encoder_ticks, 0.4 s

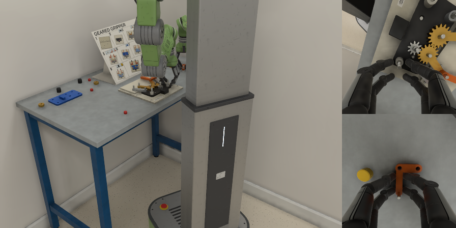R joints 2 9 38 42 146 107 -98, 561 -212 15, 1 0 -100, -46 -89 0, 13, tips 18 -13 147, 18 16 147, -18 15 147, -18 -16 147. L joints -38 -8 16 98 130 135 36, 352 -10 36, 0 0 -100, 66 75 0, 24, tips 19 21 147, 18 -19 146, -18 -17 146, -18 17 145. Torso joints 830. Base. Camera -1185 742 776, 79 -39 -48, -45 -89 -1
2067,2152,2477,2523,3710,3265,931,13,18,-13,147,18,16,147,-18,15,147,-18,-16,147,1621,1962,2225,3165,3526,3579,2457,24,19,21,147,18,-19,146,-18,-17,146,-18,17,145,830,0,0,2048

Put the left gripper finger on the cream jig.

2067,2156,2469,2520,3714,3258,935,0,18,5,139,18,-8,135,-18,-10,135,-18,7,136,1656,1931,2301,3185,3433,3705,2357,32,19,25,146,18,-24,146,-18,-25,146,-18,23,146,829,0,0,2048
